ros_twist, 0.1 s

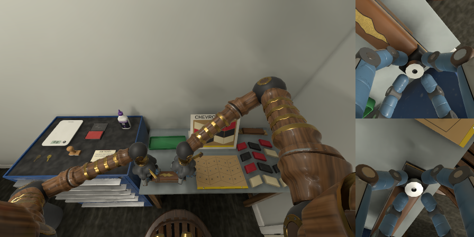R 392 -53 93, -1 0 -100, -94 34 0, 38, tips 0 -29 178, 29 0 179, 0 29 179, -29 0 179. L 402 158 92, 0 0 -100, -100 4 0, 37, tips 0 28 178, 29 0 179, 0 -28 179, -28 0 179. Base. Camera 115 -3 886, 68 -4 -73, -6 -100 0

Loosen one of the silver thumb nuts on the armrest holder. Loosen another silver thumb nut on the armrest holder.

right_twist: {linear: {x: 0.004, y: -0.007, z: -0.003}, angular: {x: -0.01, y: -0.06, z: -2.01}}
right_gripper: {position: 0.039}
right_thumb: {thumb_x: 0.000, thumb_y: 0.000, thumb_z: 0.000}
right_index: {index_x: 0.000, index_y: 0.000, index_z: 0.000}
right_middle: {middle_x: 0.000, middle_y: 0.000, middle_z: 0.000}
right_ring: {ring_x: 0.000, ring_y: 0.000, ring_z: 0.000}
left_twist: {linear: {x: -0.005, y: -0.003, z: 0.003}, angular: {x: -0.07, y: -0.01, z: -1.92}}
left_gripper: {position: 0.038}
left_thumb: {thumb_x: 0.000, thumb_y: 0.000, thumb_z: 0.000}
left_index: {index_x: 0.000, index_y: 0.000, index_z: 0.000}
left_middle: {middle_x: 0.000, middle_y: 0.000, middle_z: 0.000}
left_ring: {ring_x: 0.000, ring_y: 0.000, ring_z: 0.000}
cmd_vel: {linear: {x: 0.000, y: 0.000}, angular: {z: 0.00}}
